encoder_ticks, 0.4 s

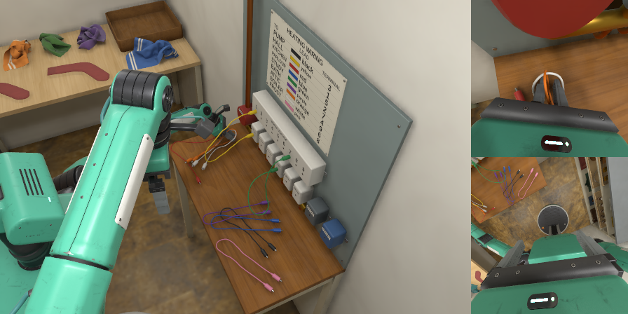R joints 160 13 -103 80 -24 107 -111, 349 5 1533, 0 0 -100, 0 -100 0, 110. L joints 27 59 -15 40 95 -53 -60, 598 799 826, 63 -9 -77, -15 -99 -1, 16. Torso joints 690. Base. Camera 417 -467 2110, 10 66 -74, 99 -16 -1
3866,2195,873,2954,1779,3262,783,110,2350,2723,1881,2505,3130,1446,1370,16,690,0,0,2048

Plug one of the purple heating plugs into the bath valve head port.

3867,2195,873,2954,1779,3262,783,110,2342,2730,1883,2516,3132,1441,1377,16,690,0,0,2048
